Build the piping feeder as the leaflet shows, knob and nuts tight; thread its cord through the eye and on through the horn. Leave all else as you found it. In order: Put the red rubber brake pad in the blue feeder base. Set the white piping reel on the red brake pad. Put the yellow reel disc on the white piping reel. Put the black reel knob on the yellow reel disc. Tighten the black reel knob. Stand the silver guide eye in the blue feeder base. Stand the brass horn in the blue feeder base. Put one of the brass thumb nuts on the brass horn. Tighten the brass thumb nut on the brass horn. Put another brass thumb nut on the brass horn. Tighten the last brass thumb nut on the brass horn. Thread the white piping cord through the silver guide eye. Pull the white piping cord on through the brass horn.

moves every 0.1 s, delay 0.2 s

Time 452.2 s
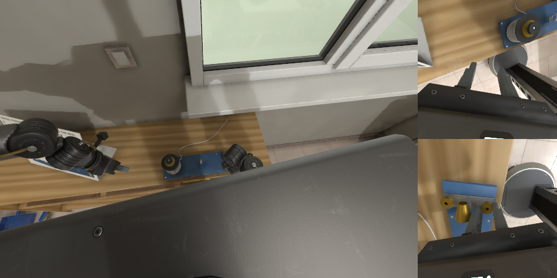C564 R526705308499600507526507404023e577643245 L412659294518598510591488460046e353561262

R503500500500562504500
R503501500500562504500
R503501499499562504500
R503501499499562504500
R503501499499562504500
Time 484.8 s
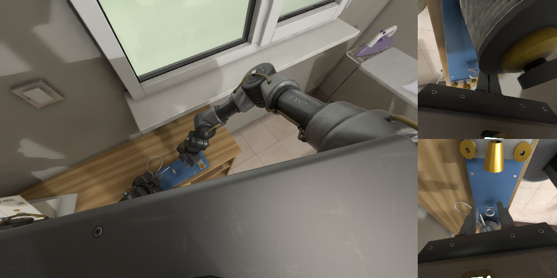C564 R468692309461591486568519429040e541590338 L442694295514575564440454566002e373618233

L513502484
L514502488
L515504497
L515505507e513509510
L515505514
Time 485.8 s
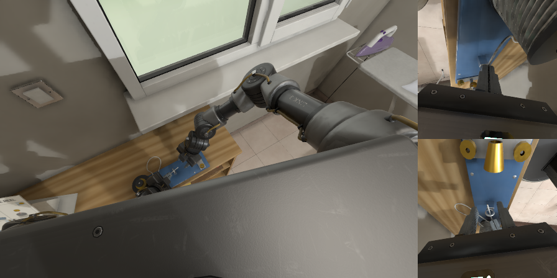C564 R468692309461591486568519429040e541590338 L453697297514575565440454566002e383625236

hold
hold
hold
R495505497500500500484
R490512495
R485519492
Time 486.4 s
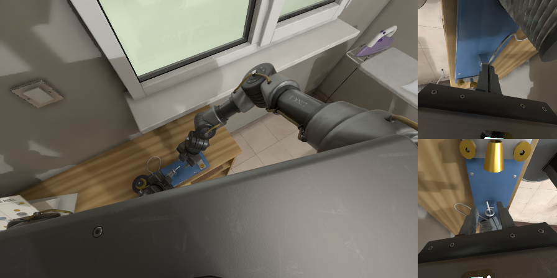C564 R468692309461591486568519429040e541590338 L454697297514575564440454566002e383626236

R484521492
R485519492e490521484
R489515494e493519486
R494509496
hold
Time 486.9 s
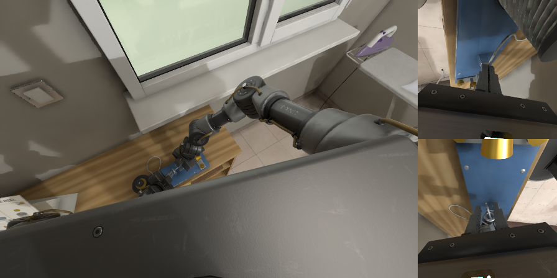C564 R461700306461591486568519429024e535597333 L454697298514575564440454566002e384626236

hold
hold
R500500500500500500476
hold
hold
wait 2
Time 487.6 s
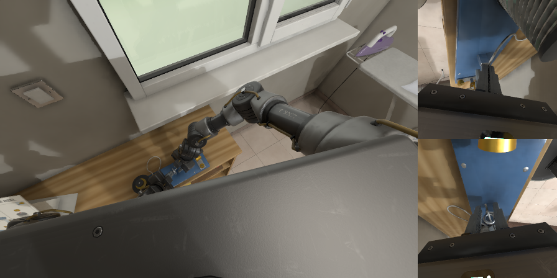C564 R460702305461591486568519429018e535600330 L454697298514575565440454566002e383626236

hold
hold
hold
L500500500500500500522
hold
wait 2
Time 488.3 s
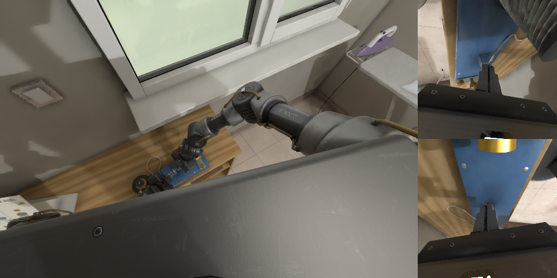C564 R460702305461591486568519429003e534600330 L454697297514575564440454566009e383626236

hold
hold
R504499502501502499500 L500495499500500500507
R510499505502504497500 L499486496
R518499509503507496500 L503481499499501502500
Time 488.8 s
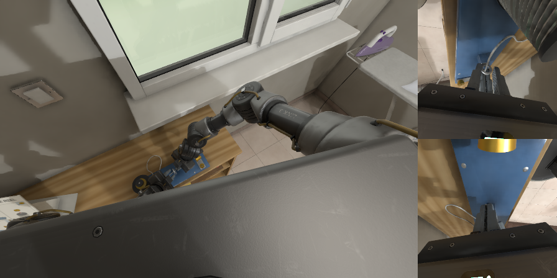C564 R460702305461591487568519429003e535600330 L454697297514575564440454566031e383626236

R524499512504510494500 L512483508498505504500
R528498514504512494500 L521492520497508506500
R530498514505513494500 L526502528496509508500
R527499513504512494500 L523513526496508507500e518503532
R521499510504509495500 L517522518497505505500
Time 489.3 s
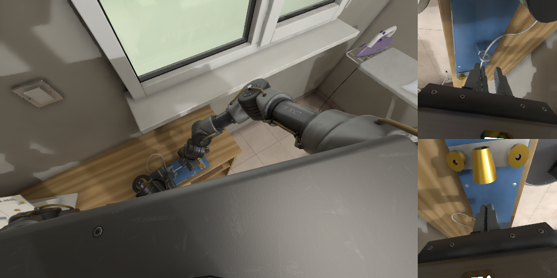C564 R471701311467594498558518420003e541599333 L460691303514578561449453572031e385626243

R512499506503506497500 L510525509498503502500
R506499502 L506524503
L503516501
hold
L501503500
